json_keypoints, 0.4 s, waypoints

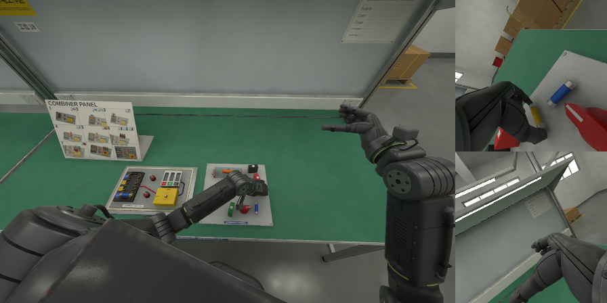R 539 -109 1282, 42 87 -25, 91 -41 9, 81, tips 13 -10 103, 18 89 104, 3 90 105, -11 90 102, -24 88 86. L 464 19 871, 26 10 -96, -37 93 0, 31, tips 13 -7 105, 13 -66 105, 5 -37 60, -8 -34 53, -18 -33 49. Base. Camera 125 27 1549, 59 23 -77, 37 -93 0
{"right": {"points": [488.1, -213.5, 1312.1, 493.2, -88.3, 1276.8, 584.3, -129.8, 1286.2], "thumb": [12.5, -10.3, 103.3], "index": [17.8, 89.0, 104.3], "middle": [3.3, 89.6, 105.3], "ring": [-10.5, 89.9, 102.2], "little": [-23.6, 87.8, 85.8]}, "left": {"points": [433.2, 7.3, 986.4, 454.7, 43.1, 870.9, 473.6, -4.7, 871.1], "thumb": [12.7, -7.4, 104.7], "index": [12.7, -66.3, 105.3], "middle": [5.3, -36.6, 60.2], "ring": [-8.2, -34.0, 53.4], "little": [-17.7, -32.7, 48.7]}, "base": [0.0, 0.0, 0.000]}

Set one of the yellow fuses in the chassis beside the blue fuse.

{"right": {"points": [487.9, -213.3, 1312.1, 493.1, -88.2, 1276.8, 584.2, -129.7, 1286.4]}, "left": {"points": [432.7, 9.1, 999.0, 456.9, 38.0, 883.6, 470.3, 4.1, 883.7], "thumb": [12.8, -21.2, 103.7], "index": [13.7, -54.4, 103.5], "middle": [5.3, -36.6, 55.8], "ring": [-8.2, -34.0, 50.8], "little": [-16.5, -32.7, 46.4]}, "base": [-0.1, -0.1, 0.000]}
